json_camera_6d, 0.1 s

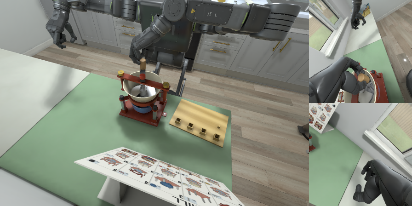R -397 -264 637, -3 65 76, -33 71 -62, 20, tips 17 23 106, 17 72 108, 6 44 74, -10 40 66, -22 39 59. L -50 -177 574, -4 65 76, 100 -2 7, 19, tips 15 -28 124, 24 -62 126, 7 -63 125, -10 -42 57, -22 -41 52. Base. Camera 562, 3 -65 -76
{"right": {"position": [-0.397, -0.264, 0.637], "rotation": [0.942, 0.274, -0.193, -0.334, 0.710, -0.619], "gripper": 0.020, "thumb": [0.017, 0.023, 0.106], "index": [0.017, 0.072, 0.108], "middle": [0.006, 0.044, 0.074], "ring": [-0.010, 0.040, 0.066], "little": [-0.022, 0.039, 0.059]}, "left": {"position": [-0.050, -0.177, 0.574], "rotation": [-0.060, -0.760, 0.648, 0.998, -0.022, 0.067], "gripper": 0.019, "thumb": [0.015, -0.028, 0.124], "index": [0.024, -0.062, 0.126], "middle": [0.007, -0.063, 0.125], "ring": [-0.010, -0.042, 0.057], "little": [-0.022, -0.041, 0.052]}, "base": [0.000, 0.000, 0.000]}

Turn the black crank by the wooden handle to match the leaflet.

{"right": {"position": [-0.397, -0.264, 0.638], "rotation": [0.942, 0.274, -0.193, -0.334, 0.710, -0.619], "gripper": 0.020, "thumb": [0.017, 0.023, 0.106], "index": [0.017, 0.073, 0.107], "middle": [0.006, 0.044, 0.074], "ring": [-0.010, 0.040, 0.065], "little": [-0.021, 0.039, 0.059]}, "left": {"position": [-0.052, -0.177, 0.574], "rotation": [-0.089, -0.759, 0.645, 0.995, -0.045, 0.085], "gripper": 0.004, "thumb": [0.015, -0.036, 0.122], "index": [0.023, -0.057, 0.124], "middle": [0.006, -0.059, 0.123], "ring": [-0.010, -0.042, 0.057], "little": [-0.021, -0.041, 0.052]}, "base": [0.000, 0.000, 0.000]}
